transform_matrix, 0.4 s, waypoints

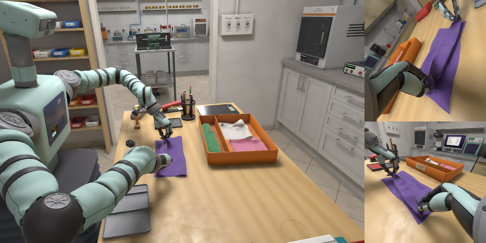R 427 -73 951, -21 60 -77, 94 34 0, 0, tips 14 36 106, 18 46 106, 4 42 107. L 460 155 946, 0 1 -100, -80 60 0, 0, tips 13 -34 103, 17 -46 104, 4 -44 105. Base. Camera 432 -791 1448, 11 90 -41, 99 -13 -3
right matrix: -0.262 0.942 -0.210 0.427 0.728 0.336 0.598 -0.073 0.634 0.004 -0.774 0.951; gripper: 0.000; thumb: 0.014 0.036 0.106; index: 0.018 0.046 0.106; middle: 0.004 0.042 0.107
left matrix: -0.603 -0.798 0.000 0.460 -0.798 0.603 0.008 0.155 -0.006 0.005 -1.000 0.946; gripper: 0.000; thumb: 0.013 -0.034 0.103; index: 0.017 -0.046 0.104; middle: 0.004 -0.044 0.105
base: 0.000 0.000 0.000

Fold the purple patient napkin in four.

right matrix: -0.264 0.938 -0.224 0.423 0.719 0.346 0.603 -0.073 0.643 -0.002 -0.766 0.942; thumb: 0.014 0.053 0.099; index: 0.017 0.035 0.102; middle: 0.004 0.035 0.104
left matrix: -0.612 -0.791 -0.001 0.457 -0.791 0.612 0.008 0.154 -0.006 0.006 -1.000 0.941; thumb: 0.014 -0.042 0.100; index: 0.017 -0.042 0.103; middle: 0.004 -0.042 0.104
